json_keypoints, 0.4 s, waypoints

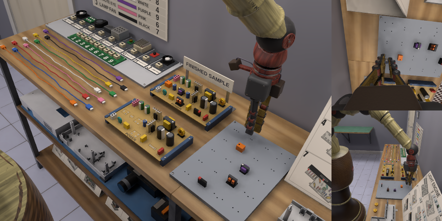R 702 -259 50, 0 0 -100, -100 -4 0, 10. Camera 45 -475 668, 60 46 -65, 62 -78 1
{"arm": {"points": [702.4, -259.3, 170.5, 717.0, -258.6, 50.5, 687.5, -259.7, 50.5]}}

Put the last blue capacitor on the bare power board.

{"arm": {"points": [674.9, -198.1, 206.7, 682.0, -191.2, 86.7, 666.4, -204.2, 86.8]}}
